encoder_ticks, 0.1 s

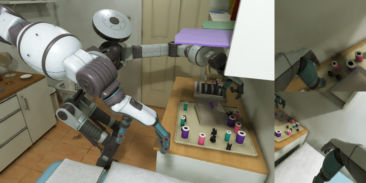R joints 66 138 -46 109 -36 39 153, 472 -684 290, 0 0 -100, 100 0 0, 119, tips 21 -14 152, 30 130 154, 6 130 155. L joints 128 25 -87 84 59 -75 62, 924 -1 138, 1 1 -100, -100 1 -1, 31, tips 21 -23 153, 21 -94 154, 9 -54 93. Torso joints 279. Base. Camera 551 -1133 701, -18 87 -45, 98 20 0
2795,3621,1529,3288,1641,2494,3791,119,21,-14,152,30,130,154,6,130,155,3508,2329,1062,3000,2715,1190,2749,31,21,-23,153,21,-94,154,9,-54,93,279,0,0,2048

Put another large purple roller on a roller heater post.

2796,3620,1528,3288,1642,2495,3791,119,21,-14,152,30,130,154,6,130,155,3505,2269,1066,2957,2724,1215,2712,31,21,-23,153,21,-93,154,9,-54,92,279,0,0,2048
